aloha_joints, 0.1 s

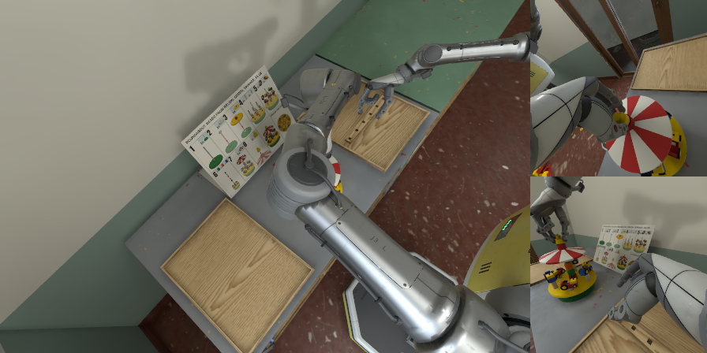R joints 25 75 -37 106 124 -35 -12, 569 -310 174, -15 64 -75, 89 42 18, 29, tips 13 20 134, 17 81 136, 7 47 80, -11 43 71. L joints 98 19 -91 79 120 -106 -149, 581 2 251, 1 0 -100, 70 -72 1, 20, tips 16 -32 134, 26 -68 134, 6 -69 135, -11 -47 60. Torso joints 821. Base. Camera 340 355 1013, 38 -27 -89, -75 -65 -13
[1.714, 0.337, -1.585, 1.371, 2.095, -1.856, -2.608, 0.19, 0.016, -0.032, 0.134, 0.026, -0.068, 0.134, 0.006, -0.069, 0.135, -0.011, -0.047, 0.060, 0.438, 1.314, -0.640, 1.844, 2.157, -0.617, -0.210, 0.28, 0.013, 0.020, 0.134, 0.017, 0.081, 0.136, 0.007, 0.047, 0.080, -0.011, 0.043, 0.071, 0.821, 0.000, 0.000, 0.000]

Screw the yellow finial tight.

[1.720, 0.331, -1.593, 1.421, 2.030, -1.875, -2.709, 0.05, 0.017, -0.051, 0.129, 0.024, -0.061, 0.132, 0.006, -0.060, 0.131, -0.011, -0.047, 0.060, 0.440, 1.314, -0.642, 1.844, 2.154, -0.616, -0.207, 0.27, 0.014, 0.019, 0.134, 0.017, 0.081, 0.136, 0.007, 0.047, 0.079, -0.011, 0.044, 0.070, 0.821, 0.000, 0.000, 0.000]
